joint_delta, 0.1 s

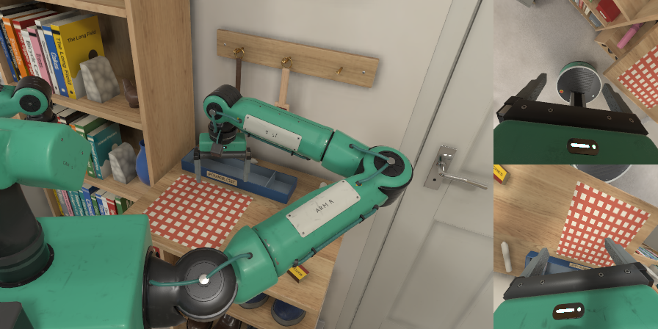R joints 118 64 -97 124 -70 98 -120, 442 -295 166, 0 0 -100, 0 100 0, 110. L joints 106 38 -85 114 107 -98 78, 485 127 164, 0 0 -100, 0 -100 0, 110. Torso joints 525. Base. Camera -296 -260 744, 80 -10 -59, -9 -99 5

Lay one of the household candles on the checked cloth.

R494518498493489504486460 L501499500500500500501500 B500500500
